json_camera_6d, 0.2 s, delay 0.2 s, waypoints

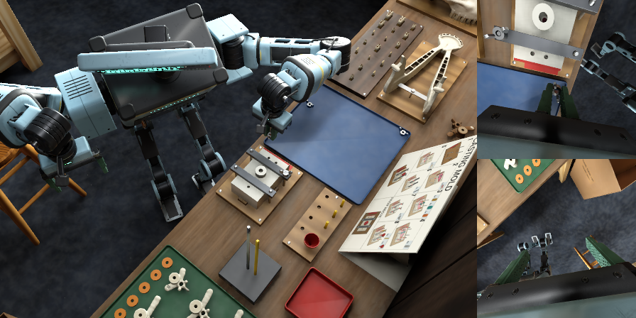R -398 47 1058, 1 52 85, -89 39 -23, 110. L 99 -78 1304, 2 51 86, -78 -53 33, 16. Base. Camera 1201, -1 -52 -85
{"right": {"position": [-0.398, 0.047, 1.058], "rotation": [0.454, 0.758, -0.469, -0.891, 0.393, -0.226], "gripper": 0.110}, "left": {"position": [0.099, -0.078, 1.304], "rotation": [-0.625, 0.675, -0.393, -0.781, -0.529, 0.332], "gripper": 0.016}, "base": [0.000, 0.000, 0.000]}

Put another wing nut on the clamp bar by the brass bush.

{"right": {"position": [-0.399, 0.046, 1.058], "rotation": [0.454, 0.758, -0.469, -0.891, 0.394, -0.225], "gripper": 0.110}, "left": {"position": [0.041, -0.041, 1.288], "rotation": [-0.624, 0.671, -0.400, -0.781, -0.529, 0.332], "gripper": 0.000}, "base": [0.000, 0.000, 0.000]}
